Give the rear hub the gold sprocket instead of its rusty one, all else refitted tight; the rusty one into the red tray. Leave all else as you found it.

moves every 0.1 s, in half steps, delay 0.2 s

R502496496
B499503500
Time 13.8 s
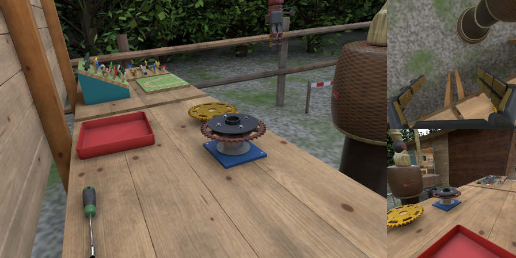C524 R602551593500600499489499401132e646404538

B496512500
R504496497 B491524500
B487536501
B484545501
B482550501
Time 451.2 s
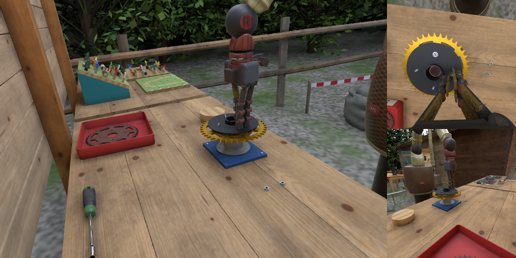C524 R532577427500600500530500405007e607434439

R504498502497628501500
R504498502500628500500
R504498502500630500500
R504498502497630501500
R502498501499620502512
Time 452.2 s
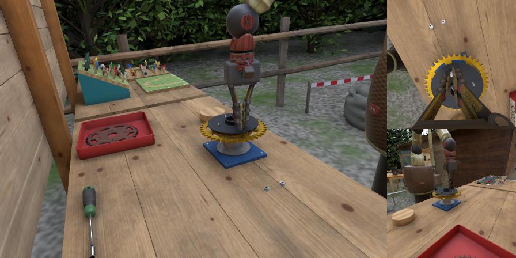C524 R532577427500600500400500493010e607434439

hold
hold
R504496502500492500500
R502496501500450500500
R502496501500404500500
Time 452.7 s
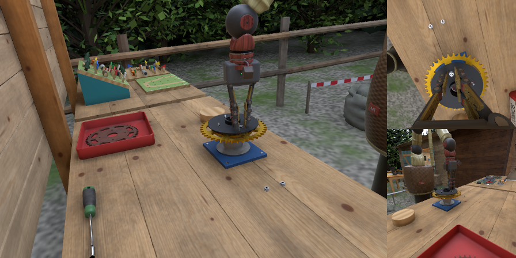C524 R532577427500600500400500492019e607434439

R502496501500376500500
R503496504500372500500
R503496504500372500500
R501496503500372500500
R502498501502370501500
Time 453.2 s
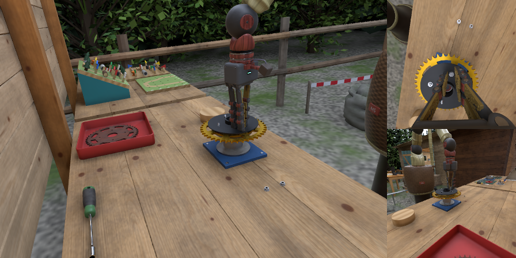C524 R532577427500600500441500419019e607434439

R502498501502370501500
R504496502500370500500
R504496502500372500500
R503496504502372501500
R504498502502372501488
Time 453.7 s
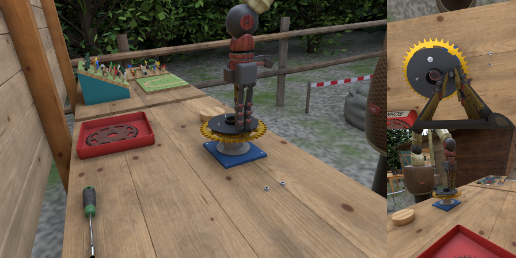C524 R532577427500600500547500412019e607434439

R502496501502370501500
R502496501500378500481
R502496501500420500500
hold
R504496502500494500500
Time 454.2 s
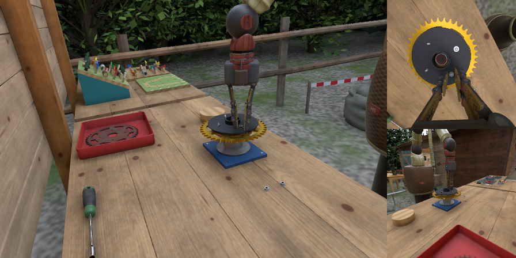C524 R532578427500600500600500499018e607434439

hold
hold
hold
hold
R504498502500550500500
